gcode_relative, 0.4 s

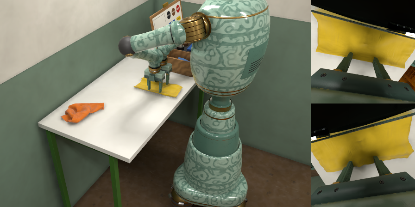R 378 68 24, -1 0 -100, 95 30 -1, 61. L 348 162 24, 0 0 -100, -95 -31 0, 61. Base. Camera -802 1359 1075, 57 -59 -57, -72 -69 0

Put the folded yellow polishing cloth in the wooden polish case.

T1 G91 G1 X-0.2 Y0.1 Z-7.0 A-0.1 B-0.4 C0.0 S58.0
T2 G91 G1 X0.5 Y-0.8 Z-6.1 A0.0 B0.1 C0.5 S56.5
